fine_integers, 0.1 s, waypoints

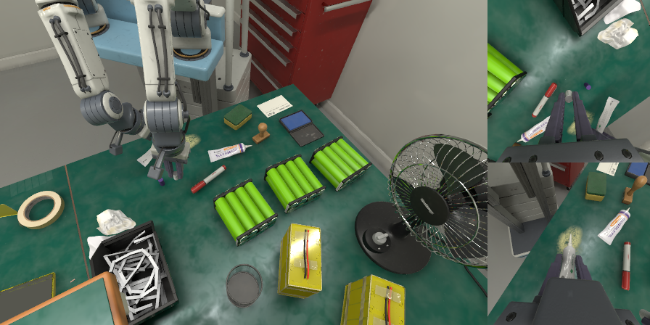R 544 185 841, -46 18 -87, 37 93 -1, 26. L 668 283 862, -4 -11 -99, 16 -98 10, 14. Camera 971 535 1456, -55 -12 -83, -27 96 4
54406,18488,84074,-5027,-25769,-1231,2600,66788,28304,86214,30227,2449,-670,1428

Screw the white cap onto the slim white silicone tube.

61000,20758,88550,-8246,-21740,-2735,2012,62544,27754,93095,25480,9096,-1276,956
